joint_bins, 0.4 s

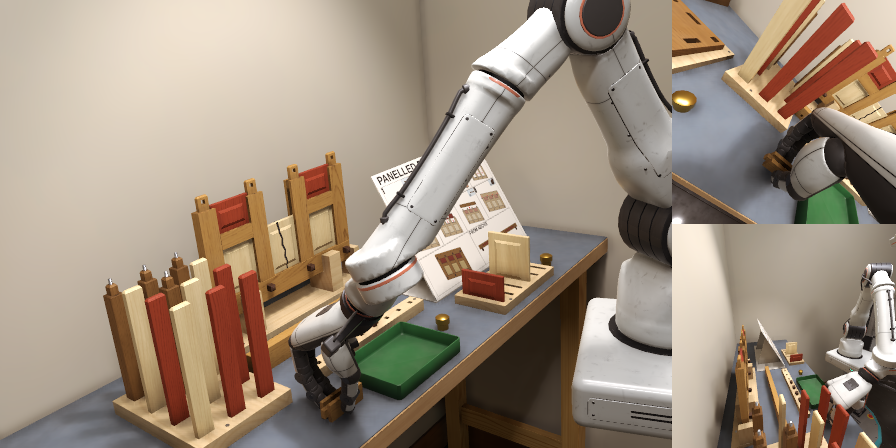R joints -40 21 119 -74 49 89, 534 238 28, -3 -16 -99, 96 -28 2, 19, tips 21 46 177, 33 86 178, 9 86 178, -14 60 80, -31 59 73. Torso joints 471. Base. Camera 99 1050 610, 42 -85 -30, -91 -41 -11

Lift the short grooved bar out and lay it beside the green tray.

135 107 126 144 137 92 42 128 125 128 128 130 128 128 130 128 128 128 128 128 128 128 128 128 128 128
